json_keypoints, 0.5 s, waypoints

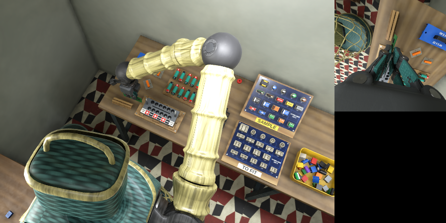R 550 178 956, 1 0 -100, 100 -5 0, 7. Base. Camera 64 -168 2269, 33 11 -94, 34 -94 1
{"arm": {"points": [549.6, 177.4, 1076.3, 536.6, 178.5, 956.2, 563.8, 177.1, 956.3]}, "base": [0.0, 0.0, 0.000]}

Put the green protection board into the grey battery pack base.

{"arm": {"points": [565.2, 76.9, 1116.3, 555.3, 77.3, 996.3, 575.6, 76.7, 996.3]}, "base": [0.1, 0.0, 0.000]}
